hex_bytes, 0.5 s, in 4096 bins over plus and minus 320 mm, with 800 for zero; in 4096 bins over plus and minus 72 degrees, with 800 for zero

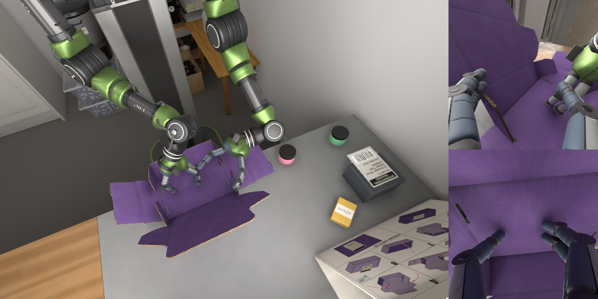R -197 731 348, 13 97 -21, 91 -4 41, 60, tips 0 -39 146, 12 38 147, -12 37 147. L -74 655 343, -55 13 -83, -84 -4 55, 119, tips 0 68 146, 12 -67 147, -12 -68 147. Base. Camera 753, -7 83 56, 100 8 0

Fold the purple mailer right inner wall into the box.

80080080080080080089380080A8038008008008008008007C491872672C85387B01E8008148008007F28008007EA7FF800800800
